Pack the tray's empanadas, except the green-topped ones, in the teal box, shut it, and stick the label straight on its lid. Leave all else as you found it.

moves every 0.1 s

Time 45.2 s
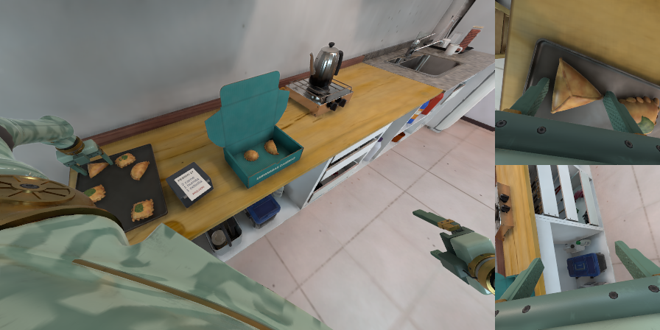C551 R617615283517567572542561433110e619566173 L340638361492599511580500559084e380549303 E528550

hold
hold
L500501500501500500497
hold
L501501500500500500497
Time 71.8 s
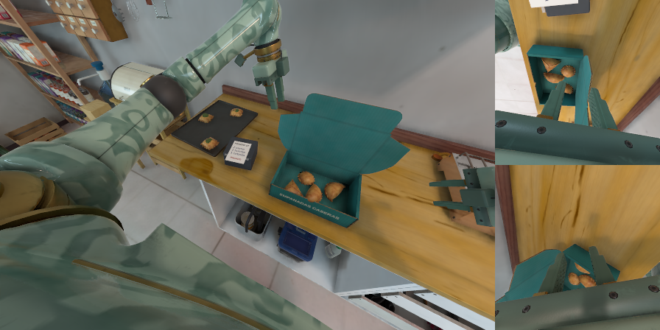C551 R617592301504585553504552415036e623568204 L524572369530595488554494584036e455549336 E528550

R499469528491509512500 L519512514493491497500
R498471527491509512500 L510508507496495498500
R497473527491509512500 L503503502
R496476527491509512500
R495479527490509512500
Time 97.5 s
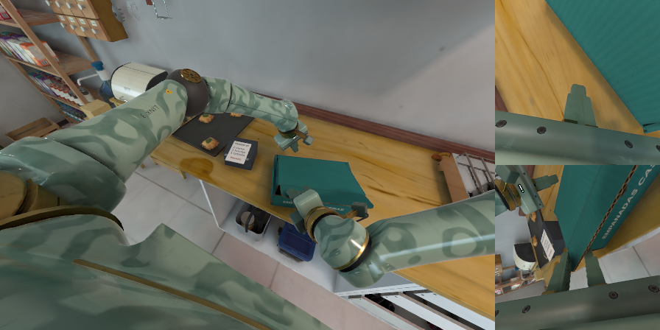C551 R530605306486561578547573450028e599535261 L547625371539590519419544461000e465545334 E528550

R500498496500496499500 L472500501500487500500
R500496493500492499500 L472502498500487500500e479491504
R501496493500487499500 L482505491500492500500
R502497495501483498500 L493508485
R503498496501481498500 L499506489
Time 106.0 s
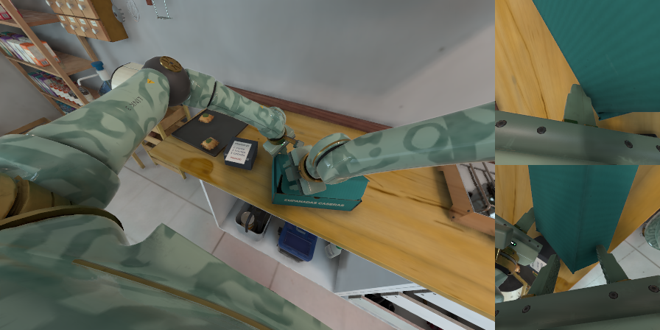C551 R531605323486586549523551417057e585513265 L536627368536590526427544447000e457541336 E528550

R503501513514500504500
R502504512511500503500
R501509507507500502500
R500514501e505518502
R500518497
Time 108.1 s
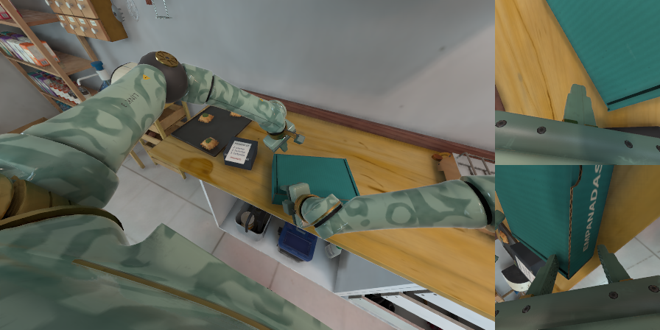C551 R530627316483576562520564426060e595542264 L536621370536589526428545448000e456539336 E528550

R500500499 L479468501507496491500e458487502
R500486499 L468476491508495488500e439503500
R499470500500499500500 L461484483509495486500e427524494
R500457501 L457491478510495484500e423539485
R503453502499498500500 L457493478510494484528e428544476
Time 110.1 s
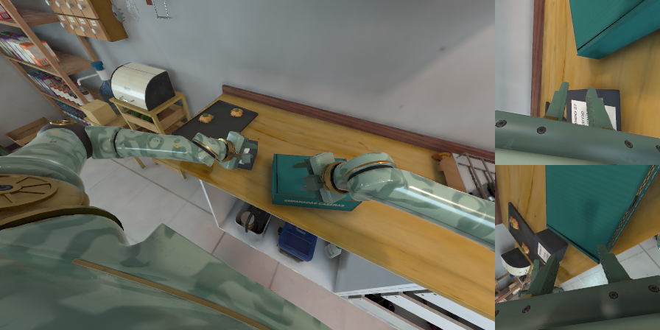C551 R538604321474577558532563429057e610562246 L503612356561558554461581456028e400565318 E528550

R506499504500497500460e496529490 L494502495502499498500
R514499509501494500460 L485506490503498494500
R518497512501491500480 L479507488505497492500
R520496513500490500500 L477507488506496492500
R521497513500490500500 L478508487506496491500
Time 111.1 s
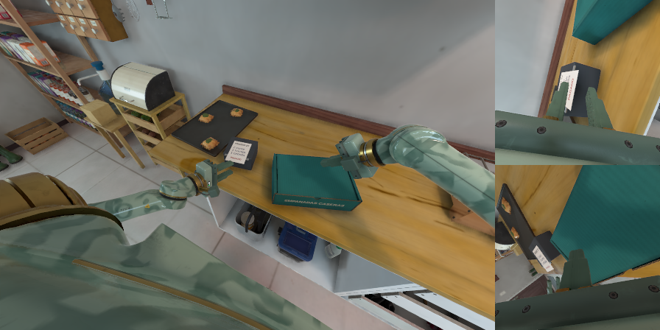C551 R562604336456578544555563445000e612565243 L483621344567530568489594469028e384588274 E528550

R542508524499482499500 L490504495
R538507523500483499500 L498501499501499499500
R530506519500486499500
R519503511500491499500
R508501503500496499500
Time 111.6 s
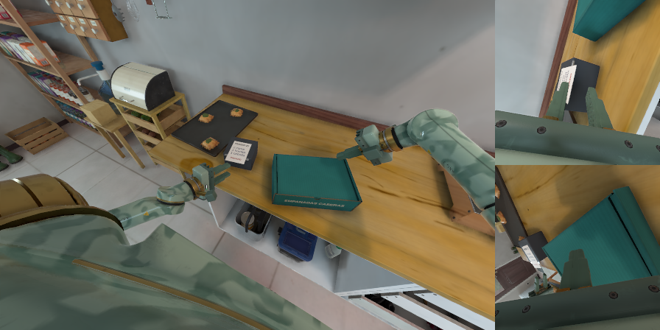C551 R578607344446578531567562460000e602563254 L481622343566528569491595470028e386592266 E528550

R502500500
hold
hold
L503498511
L507497521e507505519
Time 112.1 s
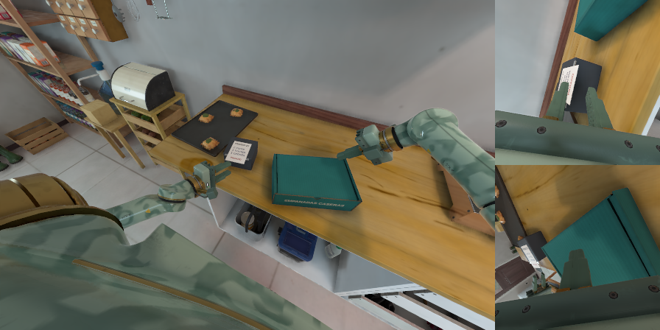C551 R578607345447579531568562460000e602563255 L482622346566528570491595470028e386592268 E528550

L509497524e510507520
L508498523e510506518
L506499519e508505515
L505499515e507504511
L502499509e504503506
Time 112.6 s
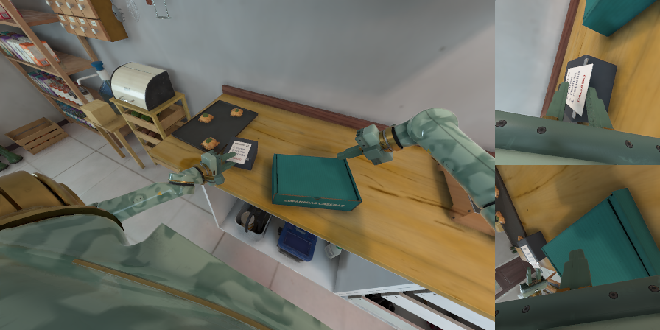C551 R578607344447579531568561460000e602563255 L486621357566528570491595470028e391595276 E528550

L501499503
hold
hold
L499500499500500500472
hold
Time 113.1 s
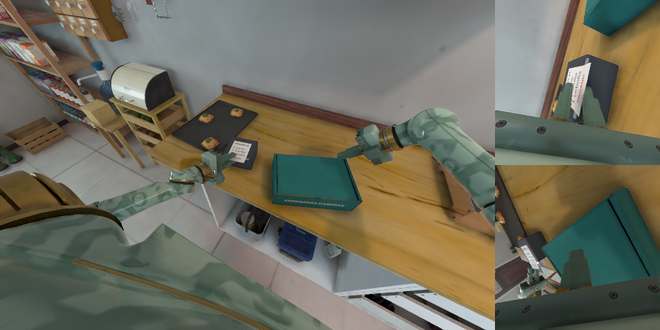C551 R578607344447579531568561460000e602563255 L486621357566528569491595470002e391595277 E528550

hold
hold
hold
hold
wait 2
L500497499e497494505
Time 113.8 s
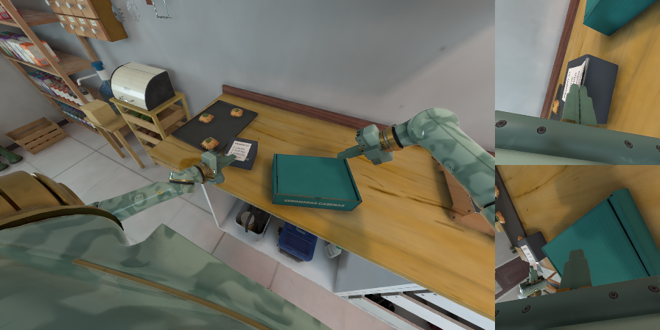C551 R578607344447579531568561460000e602563255 L486621357566528569491595470000e391595277 E528550

L499488494e493491503
L497478489e491492495
L496473486e490493492
L496471486
L500470486
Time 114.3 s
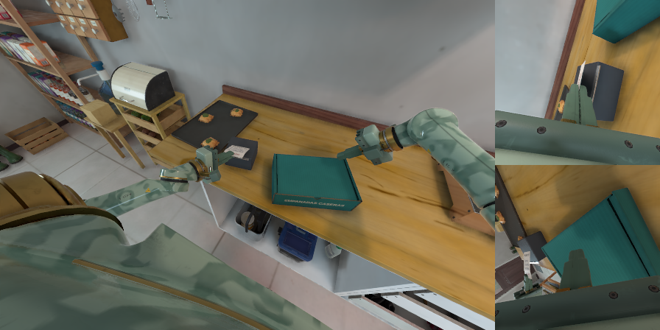C551 R578607344447579531568561460000e602563255 L485610352566528569491595470000e387590276 E528550

L507470486500501499500
L524478488501502498500
L542488491501503498500e528524517
L552496494501502498500e541533518
L553500495501501498500
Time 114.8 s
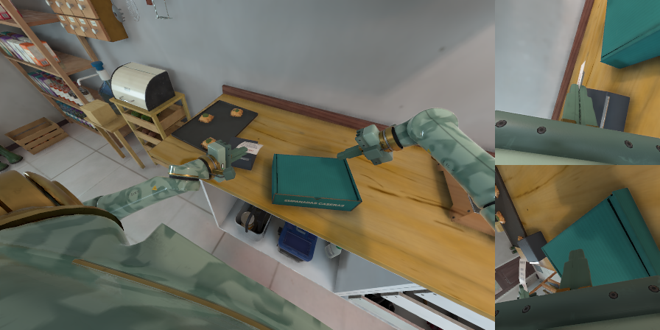C551 R578607344447579531568561460000e602563255 L500602346569526568492595471000e396598281 E528550

L552500493501499498500
L550498490500497499500e561535497
L548495486499493500500e568532488
L546493483498489501500e575528479
L546494481497489501500e576519476
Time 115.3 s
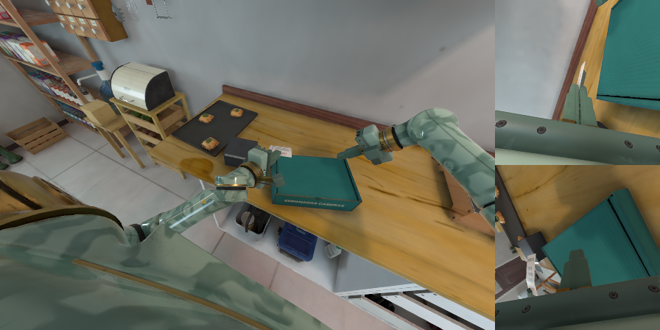C551 R578607344447579531568561460000e602563255 L524600341564525572495596471000e430616277 E528550

L546497481495491502500e571510477
L547499483494494502500e565502480
L548502484494496502500e557496486
L543503486495498501500e542493499
L533502489496499500500e527493510
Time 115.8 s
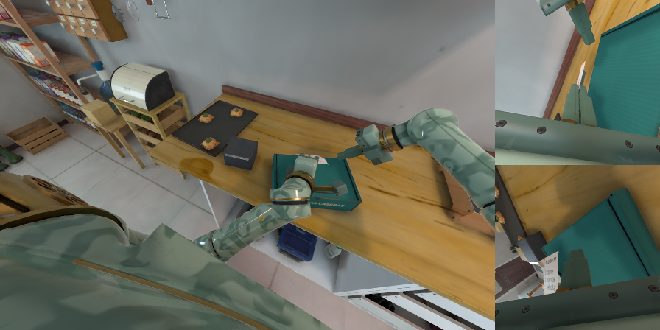C551 R578607345447579531568561460000e602563255 L551600330553534577496592462000e462616269 E528550

L518501494497500500500e513495510
hold
hold
hold
R492501501 L499512504e495502497
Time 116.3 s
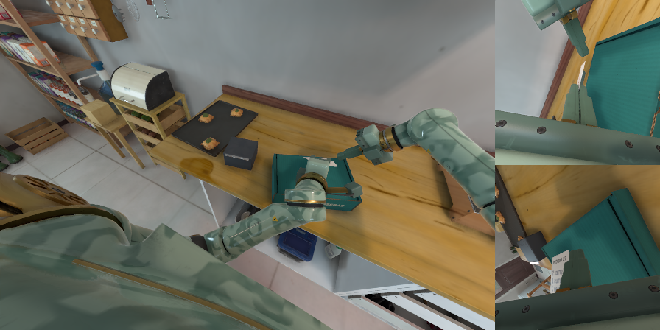C551 R578607345447579531568561460000e602563255 L556601329553537577496591460000e466615271 E528550

R484503503 L498523507500501500500e491504494
R475505504 L498526505e490504493
R470507505 L498524500e491503492
R469511504 L499520497e493502492
R471514503 L500517496
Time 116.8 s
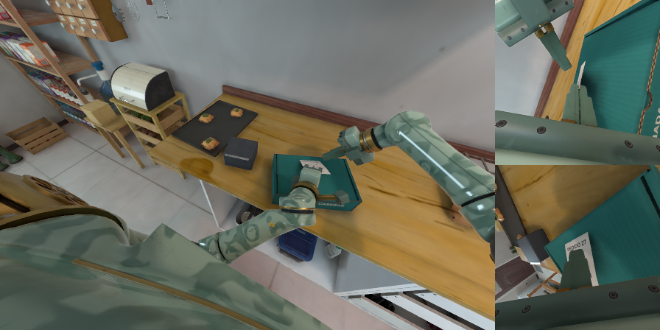C551 R565611347447579531568561460000e598565258 L556613330553537576495591459000e462617267 E528550

R477515502 L500515496
R482516502 L499512496
R490515501 L499507498
R497512500 L500502499
R500510499
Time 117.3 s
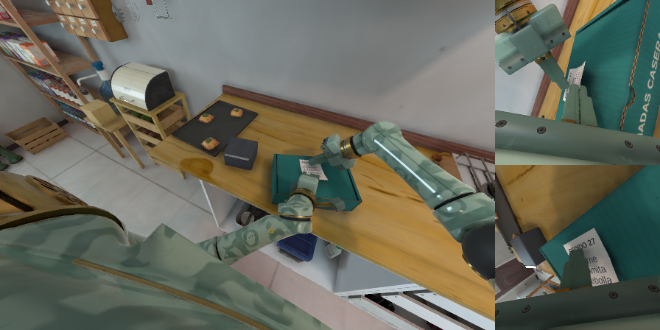C551 R558618348447579531568561460000e593570259 L555618329553537576495591459000e460617266 E528550

R500509499
R500506500
L500499499500501500512
L499497498
L498494496
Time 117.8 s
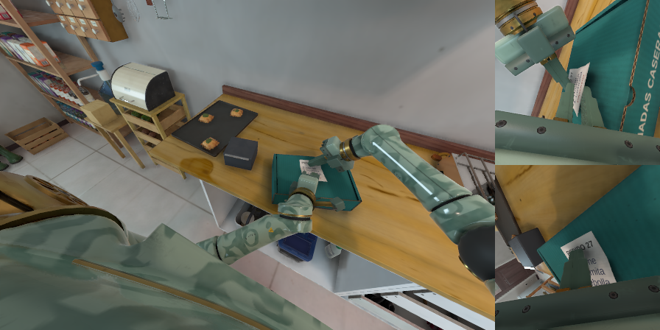C551 R558620348447578532567562460000e593571259 L555618329553537576495591460012e460617266 E528550

L492492489
L485490483499499500500e490503487
L473487485496496500500e486503486
R500504500 L462485491492493499500e486503484
R500497500 L452483497489490499500e488502484
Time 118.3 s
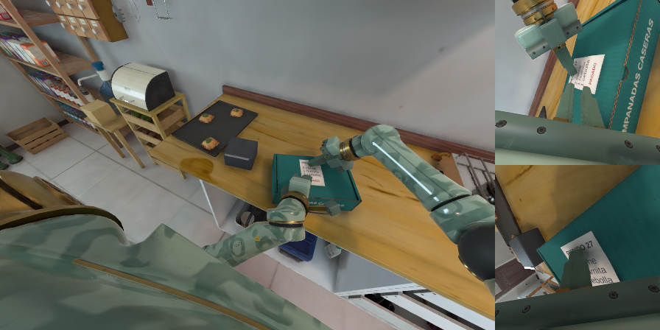C551 R558620348447578532567562460000e593571259 L544612323550541576497589454012e454618260 E528550

R500491498 L447483500487489500500e492501486
R499488489500501500500 L445482501486489500500e494500492
R498492478 L447482500486488499540e497500498
R498505480 L454484499488489500540e501500501
R499516490 L463488500491492500540e504500502
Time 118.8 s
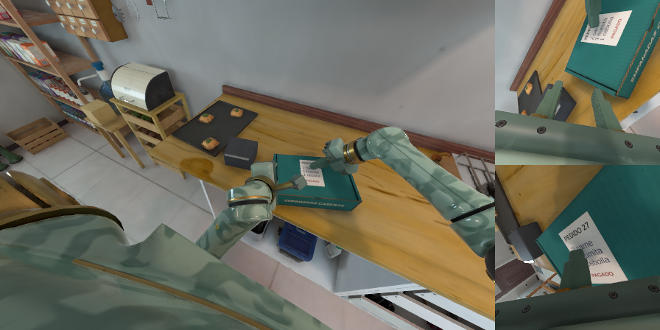C551 R557618342447579532567562459000e600571254 L518602322537558573508576435052e451619257 E528550

R499514497 L479493501495495500540e504500502
R499504499 L492497501498498500540
R499497499
R499490497
R498487488 L500500500
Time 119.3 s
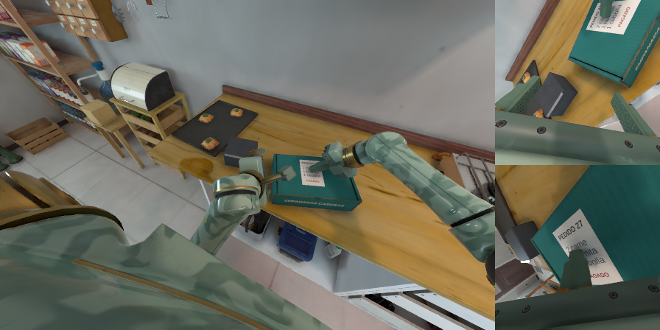C551 R557619340447579532567562459000e600572252 L512600323534561571511573432110e451619257 E528550

R498492479
R498506482
R499516490
R499514497
R499504499
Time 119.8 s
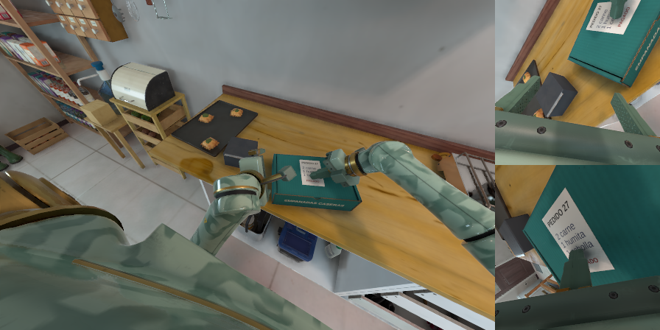C551 R556620334447578532567562459000e604574247 L512600323534561571511573432110e451619257 E528550

R500496499
R499490497 L500500500
R498487488e511492493
R498492479e515494486
R498506482
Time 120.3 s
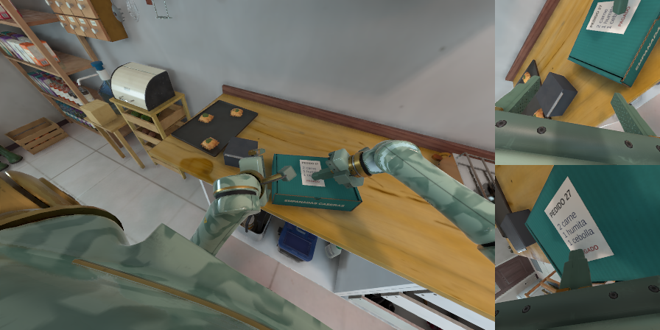C551 R555616329447579532567562459000e608571243 L512600323534561571511573432110e452619257 E528550

R499516490
R499514497
R500502499
R500488500
R503473500
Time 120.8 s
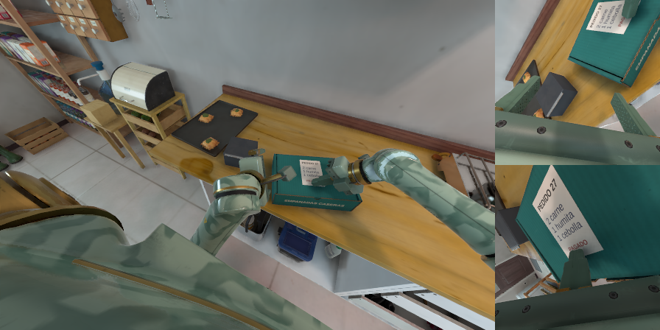C551 R555619327447579532567562459000e609573241 L512600323534561571511573432110e452619257 E528550

R516464499
R531464497
R541469496
R546475496
R548478496
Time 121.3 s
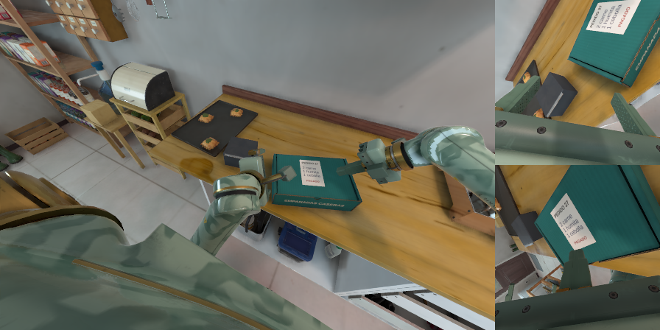C551 R572602325447579532567562459000e616564237 L512600323534561571511573432110e451619257 E528550

R548478496
R548478495
R547477495500500500540
R541481496500500500540e505484497
R531485497500500500540
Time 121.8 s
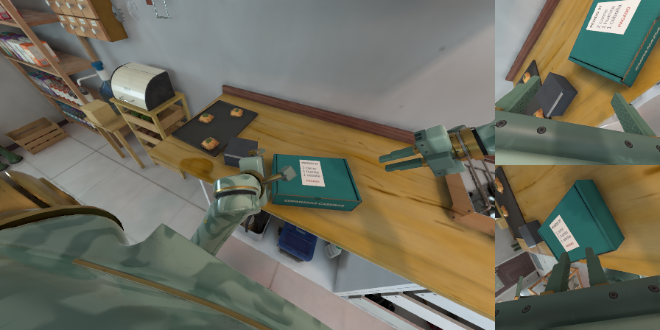C551 R596591322447578532567562459039e620556233 L512600323534561571511573432110e451619257 E528550

R517492498500500499540
R505498499500500499540
R500499500500500500532
hold
hold
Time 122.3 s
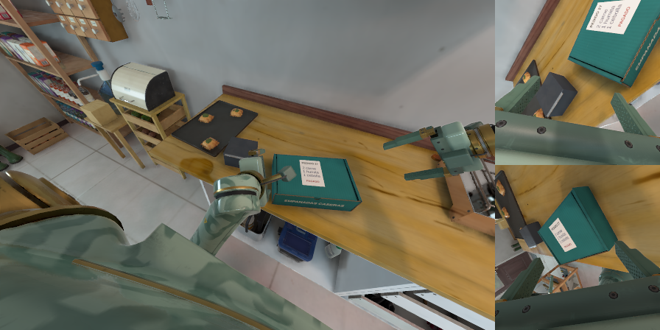C551 R601589322447579532567562460110e620555233 L512601323534561571511573432110e451619257 E528550

hold
hold
hold
R499500500
hold
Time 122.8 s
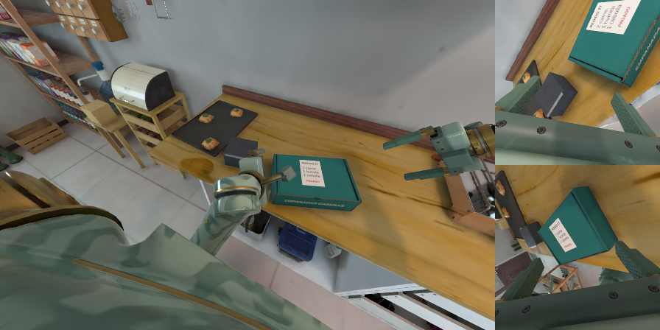C551 R601589322447579532567562460110e620555233 L512601323534561571511573432110e451619257 E528550

hold
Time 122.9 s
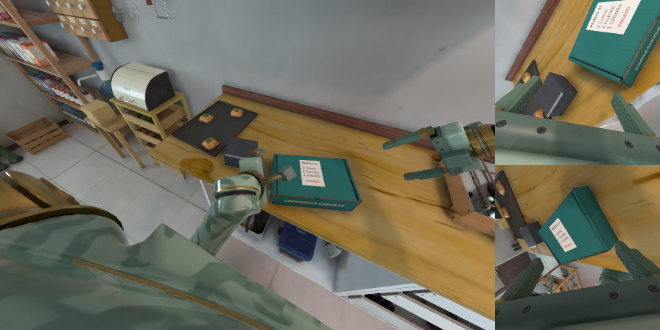C551 R601589322447579532567562460110e620555233 L512601323534561571511573432110e451619257 E528550

hold
hold
R500499500
done
